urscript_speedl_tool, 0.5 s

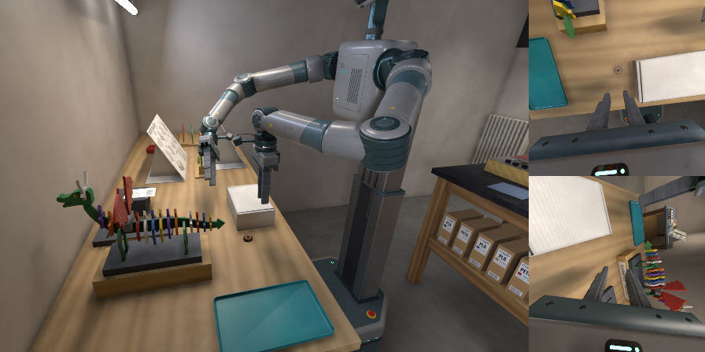R -191 434 933, 13 60 -79, -18 -77 -62, 40. L 11 425 788, 0 100 0, -29 0 96, 30. Base. Camera 1478, 1 40 91, 100 -4 0

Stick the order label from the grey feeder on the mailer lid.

speedl(in_tool([-0.093, -0.008, -0.020, -0.40, -0.53, 0.27]), a=5) # right
rq_move(175) # right
speedl(in_tool([0.000, 0.000, 0.000, 0.00, 0.00, 0.00]), a=5) # left
rq_move(195) # left
set_base([0.000, 0.000, 0.000])
